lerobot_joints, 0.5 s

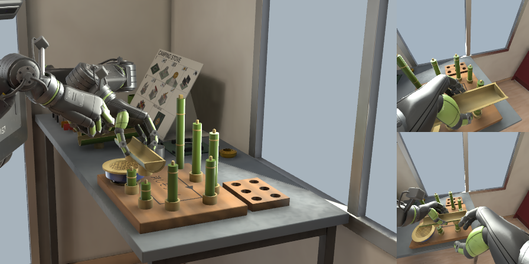R joints 38 74 2 121 103 -79 52, 384 -258 245, -4 64 -77, 100 6 0, 34, tips 15 22 125, 24 71 126, 6 71 126, -10 40 66, -21 39 59. L joints 94 2 -81 102 48 -98 134, 470 -131 159, 26 -48 -84, -87 -49 1, 45, tips 14 -16 124, 21 -76 125, 4 -75 125, -12 -73 121, -28 -75 109. Torso joints 250. Base. Camera 699 -1471 582, -6 96 -27, 100 7 2
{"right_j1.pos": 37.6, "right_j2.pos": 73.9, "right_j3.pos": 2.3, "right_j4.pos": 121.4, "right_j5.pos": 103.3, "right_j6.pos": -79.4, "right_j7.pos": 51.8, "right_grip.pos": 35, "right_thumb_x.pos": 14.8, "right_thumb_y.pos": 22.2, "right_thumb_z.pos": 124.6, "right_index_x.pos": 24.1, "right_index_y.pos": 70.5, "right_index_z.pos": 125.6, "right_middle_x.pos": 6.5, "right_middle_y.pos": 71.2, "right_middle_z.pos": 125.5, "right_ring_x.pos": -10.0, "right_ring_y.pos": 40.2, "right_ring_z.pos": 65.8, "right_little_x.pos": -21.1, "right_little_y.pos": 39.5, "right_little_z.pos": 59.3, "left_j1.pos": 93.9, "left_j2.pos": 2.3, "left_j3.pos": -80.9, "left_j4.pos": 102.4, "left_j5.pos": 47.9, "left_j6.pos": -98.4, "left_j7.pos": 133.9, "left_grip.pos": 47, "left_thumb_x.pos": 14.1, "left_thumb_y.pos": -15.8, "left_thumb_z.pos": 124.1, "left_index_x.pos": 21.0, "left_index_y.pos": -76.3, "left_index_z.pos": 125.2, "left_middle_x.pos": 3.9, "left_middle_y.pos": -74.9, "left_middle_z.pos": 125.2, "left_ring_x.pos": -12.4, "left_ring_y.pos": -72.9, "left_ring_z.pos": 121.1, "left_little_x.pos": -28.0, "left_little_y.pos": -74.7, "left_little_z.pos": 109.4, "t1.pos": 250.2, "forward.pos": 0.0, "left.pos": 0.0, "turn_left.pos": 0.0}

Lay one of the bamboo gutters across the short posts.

{"right_j1.pos": 37.7, "right_j2.pos": 73.9, "right_j3.pos": 2.2, "right_j4.pos": 121.4, "right_j5.pos": 103.3, "right_j6.pos": -79.4, "right_j7.pos": 51.8, "right_grip.pos": 35, "right_thumb_x.pos": 14.7, "right_thumb_y.pos": 22.0, "right_thumb_z.pos": 124.5, "right_index_x.pos": 24.1, "right_index_y.pos": 70.6, "right_index_z.pos": 125.6, "right_middle_x.pos": 5.9, "right_middle_y.pos": 71.3, "right_middle_z.pos": 125.4, "right_ring_x.pos": -10.1, "right_ring_y.pos": 40.2, "right_ring_z.pos": 65.6, "right_little_x.pos": -21.5, "right_little_y.pos": 39.5, "right_little_z.pos": 59.2, "left_j1.pos": 92.6, "left_j2.pos": 3.3, "left_j3.pos": -81.4, "left_j4.pos": 104.3, "left_j5.pos": 46.0, "left_j6.pos": -97.9, "left_j7.pos": 136.0, "left_grip.pos": 31, "left_thumb_x.pos": 14.8, "left_thumb_y.pos": -27.4, "left_thumb_z.pos": 122.7, "left_index_x.pos": 20.8, "left_index_y.pos": -69.7, "left_index_z.pos": 124.2, "left_middle_x.pos": 4.1, "left_middle_y.pos": -71.7, "left_middle_z.pos": 124.1, "left_ring_x.pos": -12.3, "left_ring_y.pos": -71.3, "left_ring_z.pos": 120.7, "left_little_x.pos": -28.0, "left_little_y.pos": -74.7, "left_little_z.pos": 109.4, "t1.pos": 250.2, "forward.pos": 0.1, "left.pos": -0.1, "turn_left.pos": 0.0}
